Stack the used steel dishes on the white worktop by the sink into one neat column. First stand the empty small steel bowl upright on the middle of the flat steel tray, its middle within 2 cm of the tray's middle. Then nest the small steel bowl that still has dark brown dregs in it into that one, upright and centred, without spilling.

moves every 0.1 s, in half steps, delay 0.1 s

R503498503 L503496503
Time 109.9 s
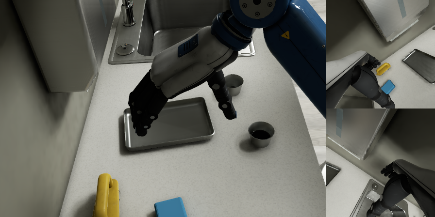C542 R480609515500600500400500504136t521485675i530648677m506649678r482650673l460647646e570599597 L498624382500600500600500496136t521515675i530352677m506351678r482350673l460353646e600633334

hold
Li501500500m501500500r500515502l500503502
Li503500500m502500500r501559491l502531509
Li503500500m503500500r502583458l509576494
L503498501r503568425l510585454
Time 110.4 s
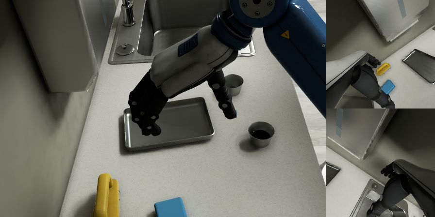C542 R480609515500600500400500504136t521485675i530648677m506649678r482650673l460647646e570599597 L498624382501600500600499496136t521515675i532352677m507351678r483395669l462376654e600633334

Lr502529436l506552436
Lr501505468l501513452
Lr501500493l500498483
Li501502501r501500497l501498492
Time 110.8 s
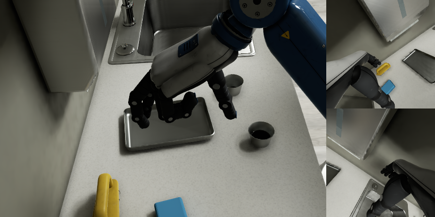C542 R480609515500600500400500504136t521485675i530648677m506649678r482650673l460647646e570599597 L498624382500600500600500496136t521516675i533352677m509351678r485443596l469446590e600633334

L504498509t500496501i501507501m500504500
L508502518t500493502i500510501m500507500
L516510537t500491501i500510500m500510500
L524518557t500490500i500509499m500510500
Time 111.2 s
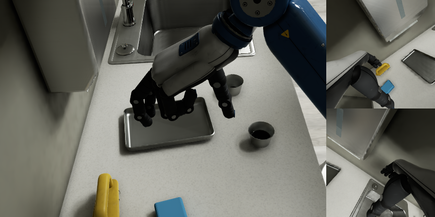C542 R480609515500600500400500504136t521485675i530648677m506649678r482650673l460647646e570599597 L498625384500600500600500496130t521511677i534361678m509357678r486443593l470445585e600634334

L531524578t500490500i500510500m500511500
L537530593t500490500i500505500m500510500
L541534602t500495500i500505500m500505500
L541534602t500496500i500504500m500505500
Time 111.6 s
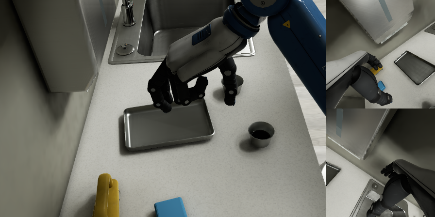C542 R480609515500600500400500504136t521485675i530648677m506649678r482650673l460647646e570599597 L505631401500600500600500496105t522497677i534371678m509370678r486443593l470445585e599639339

L541534602t500496500m500504500
L539534603t499500500i500501500m501500500
L539534603t500492500i500505500m500504500r499499499l500500498
L541534602t500499500i501500500m500501500r499500500l501500500
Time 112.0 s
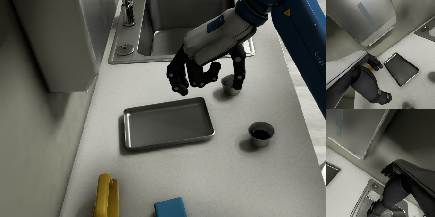C542 R480609515500600500400500504136t521485675i530648677m506649678r482650673l460647646e570599597 L512639423500600500600500496099t521494677i533375678m509373678r486443593l470445585e596646349

L541536602t500497500i500501500m500502500l501500500
L541536602t500502500i500497500r500500501l500500501
L541536602
L541534602i500499500
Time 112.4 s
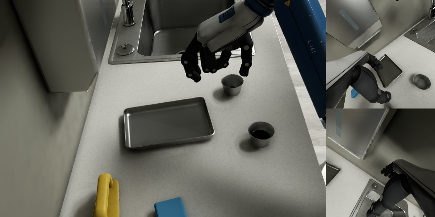C542 R480609516500600500400500504136t521485675i530648677m506649678r482650673l460647646e570599597 L520646441500600500600500496094t521491677i534376678m509375678r486443593l470445584e592653362

L540540600
L539548597
L532556580
L524558557
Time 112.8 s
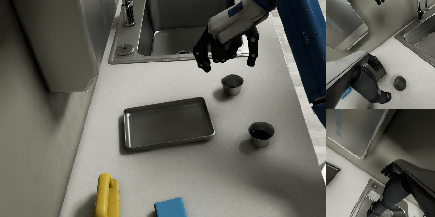C542 R480610516500600500400500504136t521485675i530648677m506649678r482650673l460647646e570599597 L528656465500600500600500496096t521492677i534375678m509375678r486443594l469445585e591660377

L515552531
L507538512
L503520501
hold
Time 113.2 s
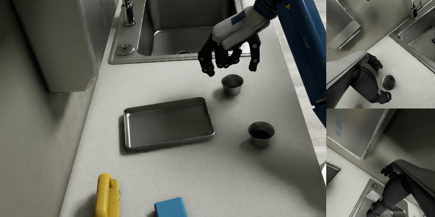C542 R480609516500600500400500504136t521485675i530648677m506649678r482650673l460647646e570599597 L531666472500600499600500496096t521492677i534375678m509375678r486443594l469445585e595665381

L503500497
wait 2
L502498499
hold
L504496498e494494496
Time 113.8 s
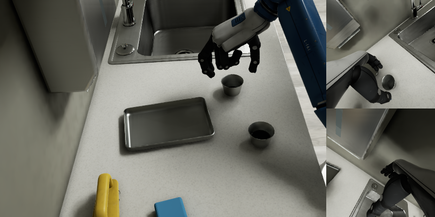C542 R480610516500600500400500504136t521485675i530648677m506649678r482650673l460647646e570599597 L531667471500600500600500496096t521492677i534375678m509375678r486443594l469445585e596665381

hold
hold
hold
L502510499t500499500i500502500m500502500
L503524501t500496500i500506500m500506500
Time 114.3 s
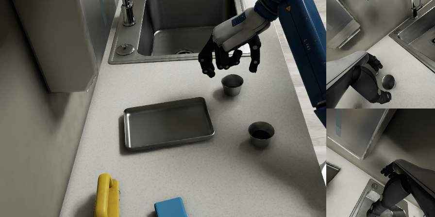C542 R480610516500600500400500504136t521485675i530648677m506649678r482650673l460647646e570599597 L531667471500600500600500496096t521492677i534375678m509375678r486443594l469445585e595665380

L503542501t500492500i500509500m500509500
L503550503t500496500i500505500m500505500
L504546500t500497500i500505500m500505500
L504532498t500497500i500505500m500505500
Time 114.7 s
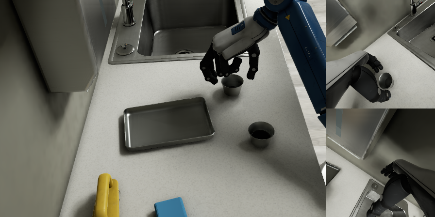C542 R480609516500600500400500504136t521485675i530648677m506649678r482650673l460647646e570599597 L531675472501600500600499496082t521486677i534383678m509383678r486443594l469445585e599667379

L502514499i500505500m500505500
Lt500496500i500505500m500505500
Lt500496500i500505500m500505500
Lt500496500i500505500m500505500
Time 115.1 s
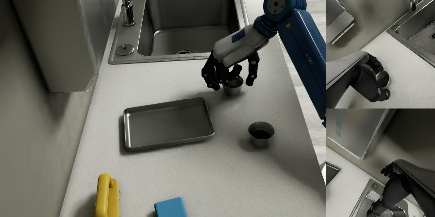C542 R480609516500600500400500504136t521485675i530648677m506649678r482650673l460647646e570599597 L531679472501600500600499496073t521483677i534389678m509389678r486443594l469445585e602669378

Lt500496500i500505500m500505500
Lt500495500i500505500m500505500
Lt500495500i500505500m500505500
Lt500495500i500505500m500505500
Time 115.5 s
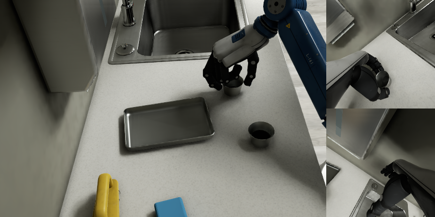C542 R480610516500600500400500504136t521485675i530648677m506649678r482650673l460647646e570599597 L531679472500600500600500496061t521478677i534395678m509396678r486443594l469445585e602669378

Lt500495500i500505500m500505500
Lt500500499i500501500m500500499
Lt500495499i500501499m500501499r500500499l501500499
Lt500491499i500503499m500503499r500499496l501499497
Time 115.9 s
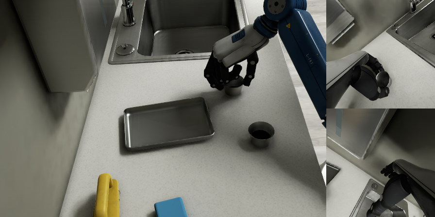C542 R480610516500600500400500504136t521485675i530648677m506649678r482650673l460647646e570599597 L531679472500600500600500496055t521476677i534399678m509399678r486443594l469445585e602669378

L502492499t501488499i499504499m500505499r500500496l501499496
L502484499t501490499i499505500r500500496l501499496
L502470499t501490499i499506500m500506499r500500496l501499496
L502460499i499506499r500499496
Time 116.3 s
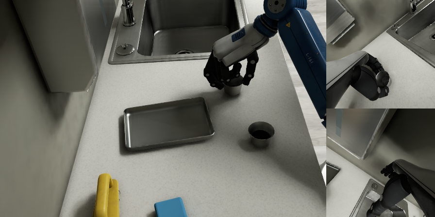C542 R480610516500600500400500504136t521485675i530648677m506649678r482650673l460647646e570599597 L531678472500600500600500496053t521473677i534399678m509399678r486443589l470444581e601668378

L502456499r500499496l500499497
L502458499r500499496l500499497e473482509
L502468499
L502478499r500499496l500499497
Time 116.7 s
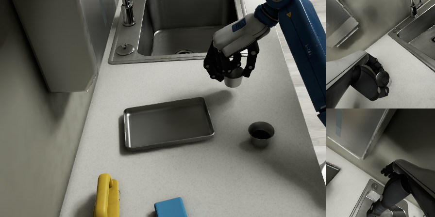C542 R480609516500600500400500504136t521485675i530648677m506649678r482650673l460647646e570599597 L531670472500600500600500496053t521474677i533400678m509400678r486442584l470442576e597666380

L504488500
hold
L502498499r499498498l500499499
hold
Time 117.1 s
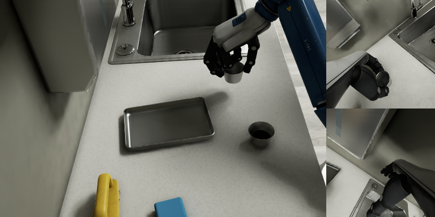C542 R480610516500600500400500504136t521485675i530648677m506649678r482650673l460647646e570599597 L531667472500600500600500496053t521474677i533400678m509400678r486441581l469441573e595665380

L501498497
L495494493
L486490488
L469484478
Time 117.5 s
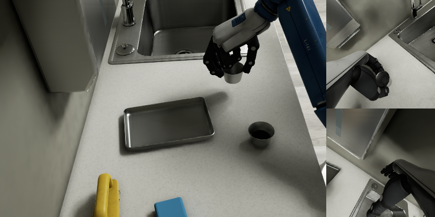C542 R480610516500600500400500504136t521485675i530648677m506649678r482650673l460647646e570599597 L531667471500600500600500496053t521474677i533400678m509400678r486440580l469440573e595665380

L453478466
L435476454
L423478446
L417486442
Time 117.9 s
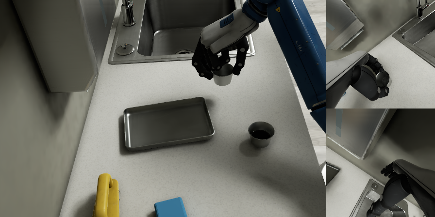C542 R480609516500600500400500504136t521485675i530648677m506649678r482650673l460647646e570599597 L521663465501600500600499496053t521474677i533400678m509400678r486440580l469440573e592661377

L414490441
L413494439e485470469
L413498439
L414504441
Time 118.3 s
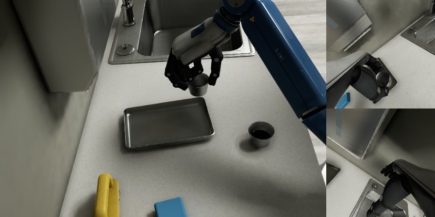C542 R480610516500600500400500504136t521485675i530648677m506649678r482650673l460647646e570599597 L502662452502600500600498495053t521474677i533400678m509400678r486440580l469440573e589655371

L420516445
L437540455
L458562468
L480564483
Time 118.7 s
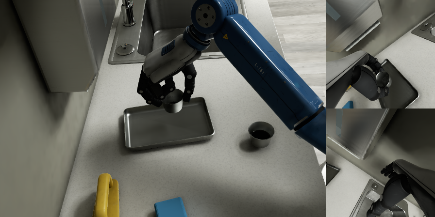C542 R480610516500600500400500504136t521485675i530648677m506649678r482650673l460647646e570599597 L485666441502600500600498495053t521474677i533400678m509400678r486440580l469440573e587651367

L493548494
L503532501
L505520502
L503508501
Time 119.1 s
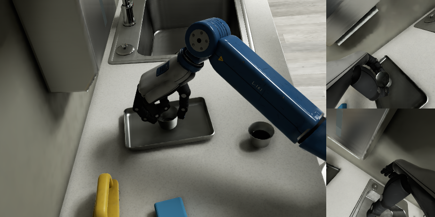C542 R480609516500600500400500504136t521485675i530648677m506649678r482650673l460647646e570599597 L482677439501600500600499496053t521474677i533400678m509400678r486440580l469440573e591654367

hold
hold
hold
hold
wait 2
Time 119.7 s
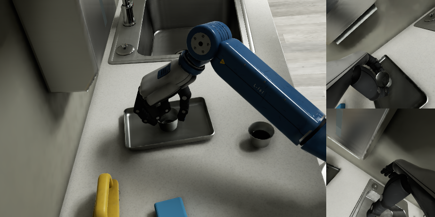C542 R480609516500600500400500504136t521485675i530648677m506649678r482650673l460647646e570599597 L482679439500600500600500496053t521474677i533400678m509400678r486440580l469440573e592655367

L503496503
hold
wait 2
L502498499t501495499i500503499m500503499
Lt500501500i500501500m500501500
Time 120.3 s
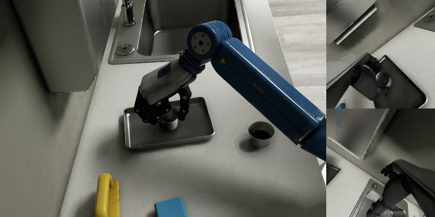C542 R480609516500600500400500504136t521485675i530648677m506649678r482650673l460647646e570599597 L482678439500600500600500496053t521474677i533400678m509400678r486440580l469440573e592655367

Li500499500m500499500
hold
Lt500500499i500498500m500498500
Lt500501500
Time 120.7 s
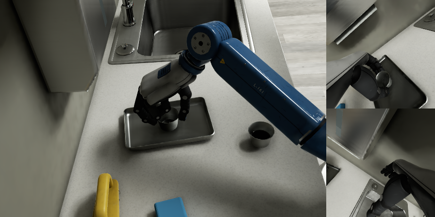C542 R480610516500600500400500504136t521485675i530648677m506649678r482650673l460647646e570599597 L482678439500600500600500496056t521476677i534399678m509398678r486440580l469440573e592655367

Lt500505500i500495500m500495500r500500501l500500501
Lt500507500i500490500m500490500r500504504l500500504
Li500490500m500490500r500503509l501503507
Lt500502500r500501506l502505506
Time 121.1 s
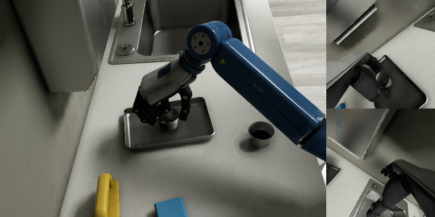C542 R480609516500600500400500504136t521485675i530648677m506649678r482650673l460647646e570599597 L482678439500600500600500496066t521480677i534393678m509393678r486441581l468440574e592655367

Lt500499500r500500504l501503505
Lr500500503l501502504
Lr500500503l500500503
Lt500499500r500500503l501500503
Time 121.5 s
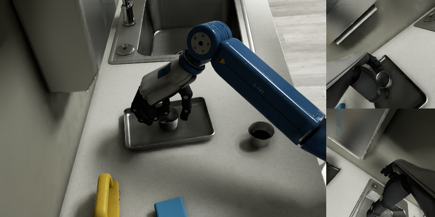C542 R480609516500600500400500504136t521485675i530648677m506649678r482650673l460647646e570599597 L482678439500600500600500496074t521482676i534387678m509386678r486443589l469445582e592655367

Lr500500503
Lr500500503
hold
L503492501t500503500i500497500m500497500
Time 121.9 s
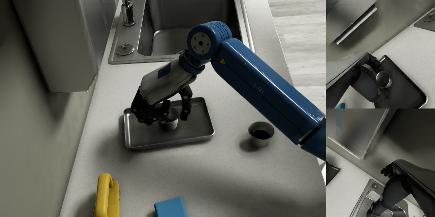C542 R480609516500600500400500504136t521485675i530648677m506649678r482650673l460647646e570599597 L482678439500600500600500496073t521481676i534387678m509386678r486443593l470445585e592655367

L503482501t500507500i500493500m500493500
L506462499t500510500i500490500m500490500
L510442498t500509500i500492500m500492500
L527430491t500505500e486478487
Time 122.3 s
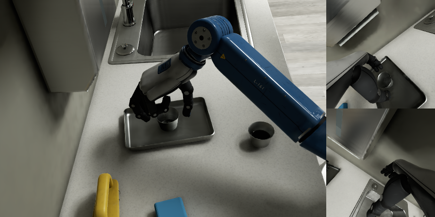C542 R480610516500600500400500504136t521485675i530648677m506649678r482650673l460647646e570599597 L483673439500600500600500496090t521489676i534378678m509378678r486443594l470445585e591654367

L556432483e501484471
L584452473e524496459
L602476470
L608494467
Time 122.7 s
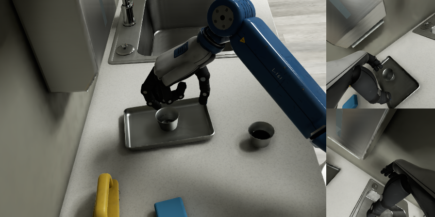C542 R480609516500600500400500504136t521485675i530648677m506649678r482650673l460647646e570599597 L496662435499600500600501496095t521492676i534375678m509375678r486443594l470445585e592652360

L610500467
L610502467
L610502467
L609502469
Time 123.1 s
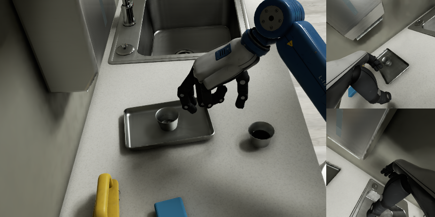C542 R480609516500600500400500504136t521485675i530648677m506649678r482650673l460647646e570599597 L518661428498600500600502496095t521492676i534375678m509375678r486443594l470445585e606655349

L609502469
L599512471e563492449
L581526476
L554532484
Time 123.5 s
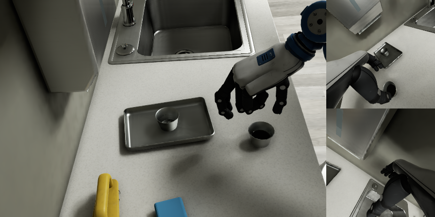C542 R480609515500600500400500504136t521485675i530648677m506649678r482650673l460647646e570599597 L539663422498600500600502496095t521492676i534375678m509375678r486443594l470445585e622654337

L527530493
L510522498
hold
hold
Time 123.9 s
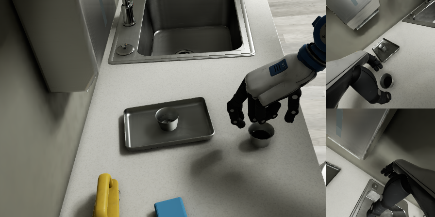C542 R480610515500600500400500504136t521485675i530648677m506649678r482650673l460647646e570599597 L545669420500600500600500496095t521492676i534375678m509375678r486443594l470445585e631654333

hold
hold
L498506501t500495500i500504500m500504500
L495518498t500491500i500507500m500507500
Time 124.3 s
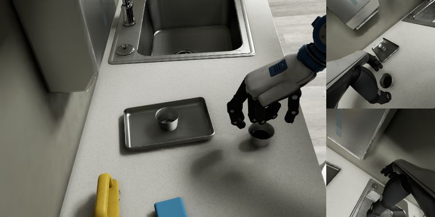C542 R480609515500600500400500504136t521485675i530648677m506649678r482650673l460647646e570599597 L545669420500600500600500496095t521492676i534376678m509375678r486443594l470445585e631654333

L492536497t500494500i500510500m500510500
L494544496t500495500i500505500m500505500
L497540499t500496500i500505500m500505500
L502528499t500496500i500505500m500506500
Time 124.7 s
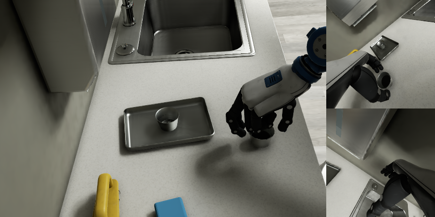C542 R480610515500600500400500504136t521485675i530648677m506649678r482650673l460647646e570599597 L543677420501600500600499496078t521484676i534385678m509384678r486443594l470445585e633655332

L503512501t500496500i500505500
Lt500496500i500505500m500506499
Lt500496500i500505500m500506500
Lt500496500i500505500m500505500
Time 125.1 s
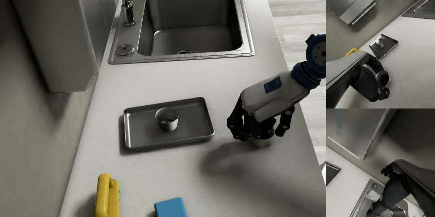C542 R480609515500600500400500504136t521485675i530648677m506649678r482650673l460647646e570599597 L543680420501600500600499496066t521479676i534391678m509392678r486443594l470445585e636656332

Lt500496500i500505500m500505500
Lt500496500i500505500m500505500
Lt500496500i500505500m500505500
Lt501500500i500501500m500501500
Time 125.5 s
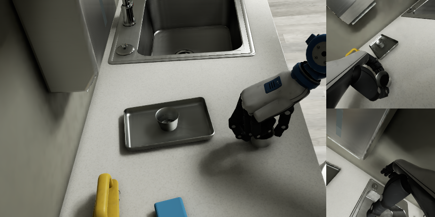C542 R480609515500600500400500504136t521485675i530648677m506649678r482650673l460647646e570599597 L543680420500600500600500496056t521475677i534397678m509398678r486443594l470445585e636656332

Lt500496499i500501499m500501499r500500499l500500499
Lt501491499i499503499m500503499r500500496l500500497
Lt500489499i499504500m500504499l501500496
Li499505500r500500496l501499496
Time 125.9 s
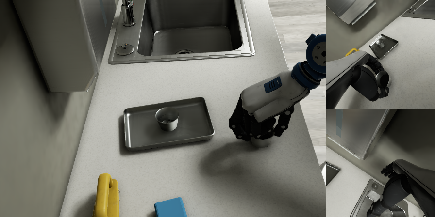C542 R480609515500600500400500504136t521485675i530648677m506649678r482650673l460647646e570599597 L543680420500600500600500496054t522474676i534397678m509399678r486443591l470445583e636656332

L503492501t500490499i500507499m500506498r500500496l501499496
L503484501r500500496l501499496
L503470501r500499496l501499497
L503460501i499505499r500499496l500499497
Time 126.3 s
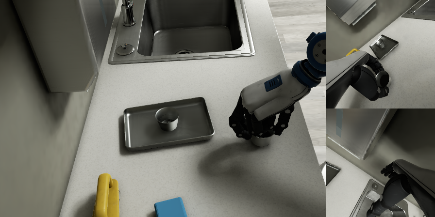C542 R480609515500600500400500504136t521485675i530648677m506649678r482650673l460647646e570599597 L543678420500600500600500496054t521474677i534398678m509399678r486443586l470443578e635656332

L501456502
L501456502r499499496l500499497
L503466501
L503478501
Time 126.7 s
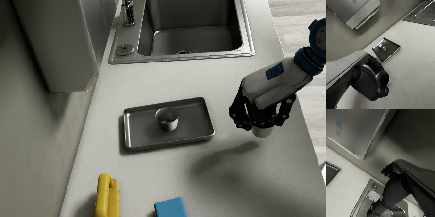C542 R480609515500600500400500504136t521485675i530648677m506649678r482650673l460647646e570599597 L543669420500600500600500496054t521474677i534398678m509399678r486442582l470442574e631654333

L503490501r500498498l500499499
hold
hold
L494494502
